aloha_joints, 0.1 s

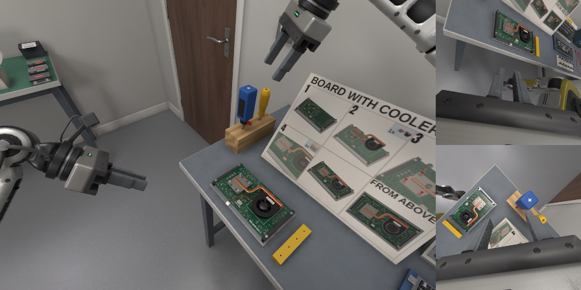R joints 89 44 -63 78 -83 96 -52, 539 -223 319, 15 36 -92, 99 -7 13, 62. L joints 21 33 -14 114 -93 92 -18, 380 113 157, -3 -77 -64, -86 -31 41, 17. Torso joints 482. Base. Head -10 45. Camera 120 -14 506, 70 -12 -71, -17 -98 0
[0.359, 0.580, -0.245, 1.988, -1.629, 1.612, -0.316, 0.15, 1.550, 0.775, -1.095, 1.353, -1.455, 1.682, -0.911, 0.56, 0.482, 0.000, 0.000, 0.000, -0.174, 0.786]

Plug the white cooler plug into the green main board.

[0.475, 0.508, -0.486, 1.994, -1.870, 1.638, -0.186, 0.15, 1.493, 0.979, -1.014, 1.609, -1.365, 1.604, -0.608, 0.56, 0.482, 0.000, 0.000, 0.000, -0.176, 0.786]
